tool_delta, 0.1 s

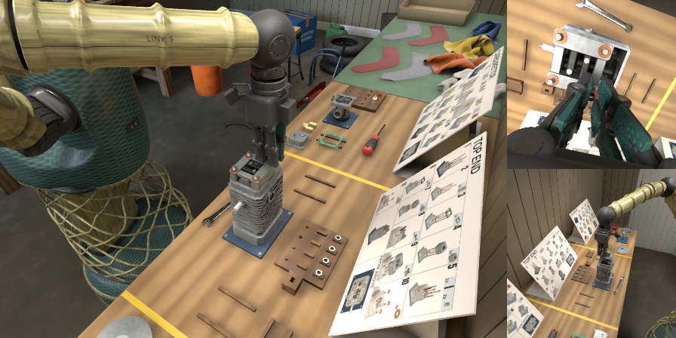R 16 411 512, 0 100 0, 55 0 84, 11. Base. Camera 655, -3 66 75, 100 4 0

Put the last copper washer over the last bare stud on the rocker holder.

R500500504500500500498 B500500500
